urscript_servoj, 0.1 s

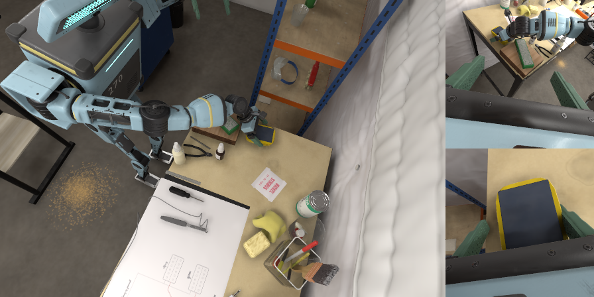R joints 100 -11 -105 39 -118 50 59, 701 69 21, 66 9 -75, 14 -99 1, 108. L joints 35 73 26 130 -67 76 1, 359 303 327, 56 -67 -49, -75 -66 4, 110. Torso joints 488. Camera 682 -500 936, -11 42 -90, 93 37 6
servoj([1.7463, -0.1910, -1.8335, 0.6888, -2.0520, 0.8775, 1.0227]) # right
rq_move(4) # right
servoj([0.6137, 1.2741, 0.4552, 2.2618, -1.1745, 1.3224, 0.0139]) # left
rq_move(0) # left
set_torso([0.488])

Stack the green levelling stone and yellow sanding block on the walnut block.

servoj([1.7469, -0.1765, -1.8022, 0.6629, -1.9828, 0.9104, 0.9263]) # right
servoj([0.6141, 1.2751, 0.4541, 2.2623, -1.1745, 1.3213, 0.0145]) # left
